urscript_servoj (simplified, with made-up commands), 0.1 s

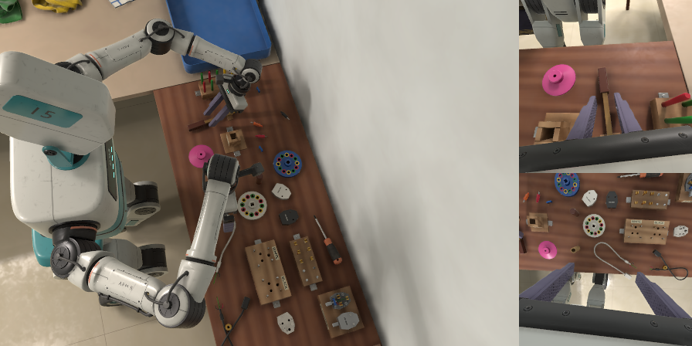R joints 118 36 -94 102 -65 97 -113, 417 -140 292, 0 0 -100, 0 -100 0, 128. L joints 77 35 -94 60 -72 102 -141, 432 260 30, -56 -13 -82, -23 97 0, 36. Torso joints 290. Base. Camera 366 -513 1514, 12 34 -93, 98 -19 6
right: servoj([2.0556, 0.6233, -1.6393, 1.7755, -1.1395, 1.7003, -1.9741])
right: rq_move(0)
left: servoj([1.3437, 0.6145, -1.6385, 1.0538, -1.2541, 1.7860, -2.4682])
left: rq_move(182)
set_torso([0.290])
set_base([0.000, 0.000, 0.0000])

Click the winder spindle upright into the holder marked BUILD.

right: servoj([2.0543, 0.6236, -1.6404, 1.7772, -1.1411, 1.6985, -1.9735])
left: servoj([1.3427, 0.6216, -1.6667, 1.0745, -1.2397, 1.7566, -2.4632])
set_torso([0.291])
set_base([0.000, 0.000, 0.0001])
